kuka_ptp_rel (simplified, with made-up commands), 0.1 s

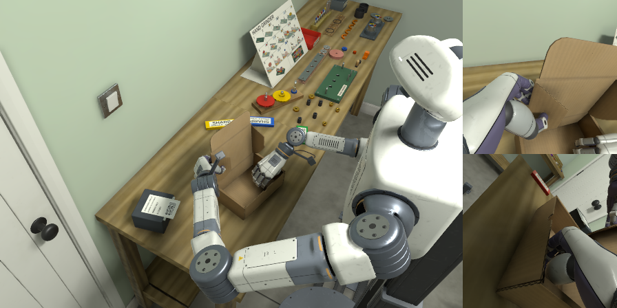R joints -11 25 -2 103 67 -62 -80, 410 -211 16, 26 10 -96, 28 94 18, 0, tips 14 44 122, 20 52 124, 4 54 124, -12 56 122, -28 58 109. L joints 62 22 -91 81 80 -16 50, 549 -114 160, -29 -73 -62, -94 34 3, 25, tips 14 -35 120, 20 -71 125, 4 -79 124, -12 -82 121, -27 -83 109. Torso joints 873. Base. Camera 190 669 1136, 26 -63 -73, -92 -39 2

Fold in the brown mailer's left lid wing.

L: PTP_REL {A1 -0.06, A2 -0.52, A3 0.18, A4 -0.15, A5 -1.20, A6 -0.21, A7 1.16}
L: GRIP(7.1)
L: SET_thumb({thumb_x -0.5, thumb_y 1.9, thumb_z 1.8})
L: SET_index({index_x -0.3, index_y 1.3, index_z 0.1})
L: SET_middle({middle_x -0.1, middle_y 1.8, middle_z 0.5})
L: SET_ring({ring_x 0.0, ring_y 4.5, ring_z 0.0})
L: SET_little({little_x 0.1, little_y 4.5, little_z 0.0})
